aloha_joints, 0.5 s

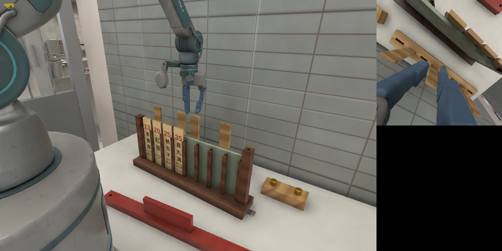R joints -21 45 95 0 41 -17, 580 217 247, 0 0 -100, -62 79 0, 25. Torso joints 310. Base. Camera 102 -425 534, 54 74 -40, 80 -60 0
[-0.375, 0.782, 1.651, 0.003, 0.709, -0.295, 0.28, 0.310, 0.000, 0.000, 0.000]

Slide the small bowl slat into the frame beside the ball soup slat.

[-0.393, 0.882, 1.492, 0.004, 0.769, -1.030, 0.28, 0.310, 0.000, 0.000, 0.000]
